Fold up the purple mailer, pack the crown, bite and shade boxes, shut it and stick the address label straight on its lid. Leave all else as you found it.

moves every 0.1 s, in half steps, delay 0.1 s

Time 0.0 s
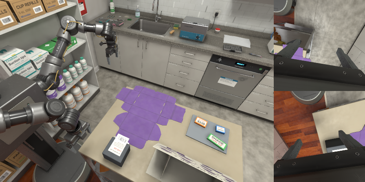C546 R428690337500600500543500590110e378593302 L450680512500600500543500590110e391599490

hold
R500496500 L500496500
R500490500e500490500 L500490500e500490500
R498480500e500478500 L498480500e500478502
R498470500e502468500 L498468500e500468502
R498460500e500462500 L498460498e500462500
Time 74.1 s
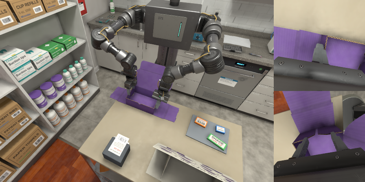C546 R490708448501600502544498590067e440612469 L535713413481596480410491543000e594609408

L437500510509502495500
L446500492508502497500
L462502482506500499500
L479502486
hold
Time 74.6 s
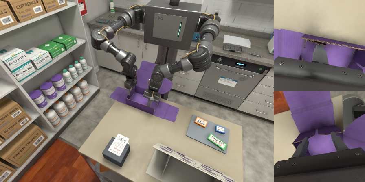C546 R490707448501600502544498590067e440612469 L521713415485598488410491543000e581610413

L495500491500500500500
hold
hold
L516472518502500496540
L538444538505500492540
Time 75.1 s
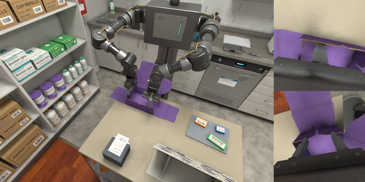C546 R489707448500600501545499589068e440612469 L521713415485598489410491543000e580610413

L561438530507500489540
L577448510509502487540
L592470483509502489534e569460475
Re502510500 L598494464507500491500
L599504456507500493500
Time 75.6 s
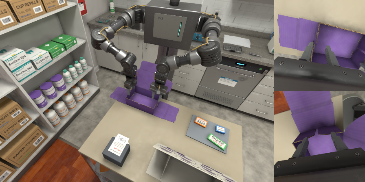C546 R490707448501600502545498590067e439612469 L538700420493600495410496544045e591598408

L599506456507500495500
L599514458505500494500
L595522457503500492500
L587538457503500494500
L579552460502500496500
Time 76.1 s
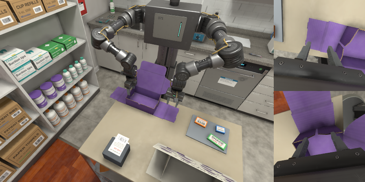C546 R490707448501600502544498590067e440611469 L564702409499600499410499544050e614597404

L574564461500500496500e564552503
L568570465
L547568475
L522558486e519554508
L507536495e513542507
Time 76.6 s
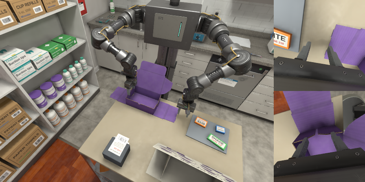C546 R490707448500600502544498590067e440611469 L583718400501600500410501544050e628609404

hold
hold
hold
hold
hold
L494508497
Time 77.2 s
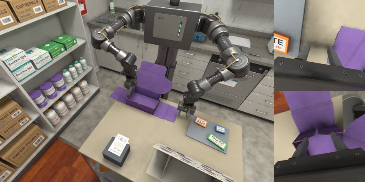C546 R490707448501600502544498590067e440611469 L584723400501600499410501544050e630614405

L490514499
L490514501
L492510499
L494506499
L492504501
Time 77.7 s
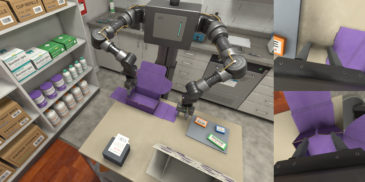C546 R490707448501600502544498590067e440611469 L583725400501600499410501544050e628616405

L490502503
L490500503
L490494501
L490486501
L488478503502502502500
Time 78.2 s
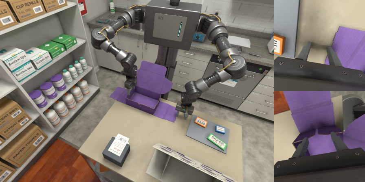C546 R490708448500600502544498590067e440611469 L582725401502600499410502543048e627616405

L486474503502502504500
L483472504503500506500
L481472506505500509500
L477472508505500511500
L473472509505500511500
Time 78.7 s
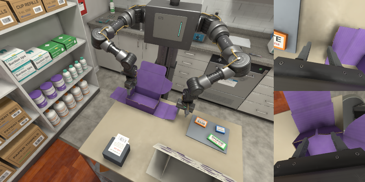C546 R490708448500600502544498590067e440611469 L580717401498600501410498544048e630612405

L471472511505502509500
L471476511505502507500
L477486508
L492498501
L517512488498500498500
